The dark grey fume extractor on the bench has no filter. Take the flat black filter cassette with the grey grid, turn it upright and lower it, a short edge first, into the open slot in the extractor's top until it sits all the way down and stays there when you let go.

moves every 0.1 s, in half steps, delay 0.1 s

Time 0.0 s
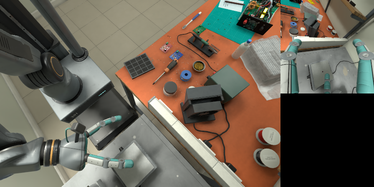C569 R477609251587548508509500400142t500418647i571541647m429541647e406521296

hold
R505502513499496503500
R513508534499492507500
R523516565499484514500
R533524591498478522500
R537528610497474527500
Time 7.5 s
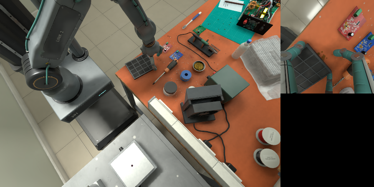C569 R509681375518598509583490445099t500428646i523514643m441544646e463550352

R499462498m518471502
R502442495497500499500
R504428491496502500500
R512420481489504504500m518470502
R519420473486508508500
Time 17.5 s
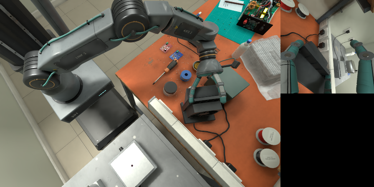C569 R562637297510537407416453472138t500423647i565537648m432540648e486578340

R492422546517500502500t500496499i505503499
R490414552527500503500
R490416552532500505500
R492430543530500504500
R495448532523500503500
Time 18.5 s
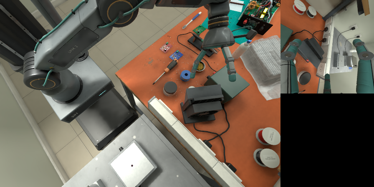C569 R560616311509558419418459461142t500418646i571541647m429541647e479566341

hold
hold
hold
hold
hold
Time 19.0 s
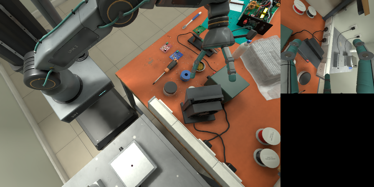C569 R560616311509558419418459461142t500418646i571541647m429541647e479566341

hold
hold
hold
hold
hold
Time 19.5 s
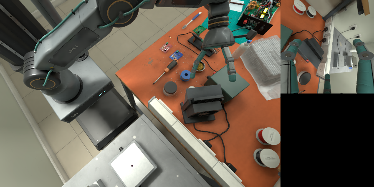C569 R560616311509558419418459461142t500418646i571541647m429541647e479566341

done
